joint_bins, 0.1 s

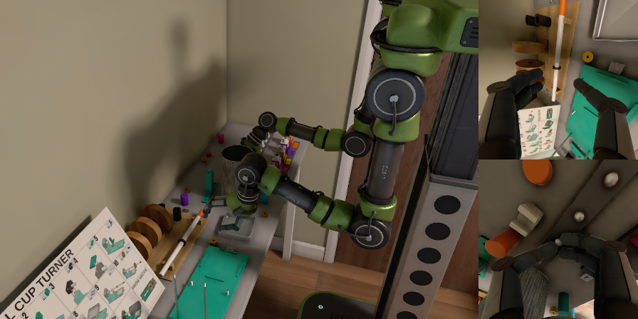R joints 10 1 93 37 -66 122, 534 -231 818, 7 6 -100, -76 -64 -9, 2, tips 0 -10 129, 12 11 131, -12 7 130. L joints -3 -8 119 0 -106 3, 507 202 929, 71 0 -71, -71 0 -71, 47, tips 0 33 145, 12 -31 147, -12 -31 147. Torso joints 684. Base. Camera 157 1104 1751, 25 -81 -53, -95 -30 2

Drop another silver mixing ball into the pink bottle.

131 124 140 125 123 135 0 128 128 128 128 128 128 128 128 128 128 128 128 128 128 128 96 128 128 128 128 128 128 128 128 128 128 128 128 128
